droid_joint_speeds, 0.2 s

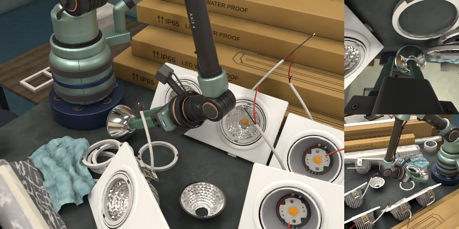R joints -23 45 116 74 0, 155 65 48, -76 -32 -57, 38 -92 0, 33. Camera 762 -181 581, -69 37 -62, 47 88 0

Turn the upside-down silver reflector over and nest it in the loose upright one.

[0.00, -0.14, 0.05, -0.11, -0.01, 0.59]
